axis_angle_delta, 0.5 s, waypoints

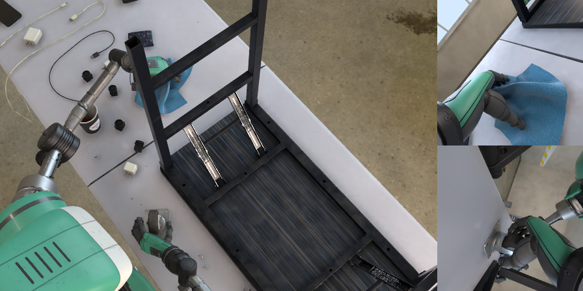R 345 94 784, 52 72 -47, -81 58 0, 66, tips 15 6 124, 21 87 125, 4 87 125, -12 88 122, -27 90 109. L 657 505 756, 2 0 -100, -94 33 -2, 96, tips 15 12 123, 21 -106 124, 4 -106 125, -12 -107 122, -28 -104 102. Camera 247 -386 2340, 24 33 -91, 79 -61 -2

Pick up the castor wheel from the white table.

right position: 0.0 0.0 0.0; gripper: 6.7; thumb: 0.0 0.0 0.0; index: 0.0 0.0 0.1; middle: 0.0 0.0 0.0; ring: 0.0 0.0 0.0; little: 0.0 0.0 0.0
left position: 0.0 0.0 -0.4
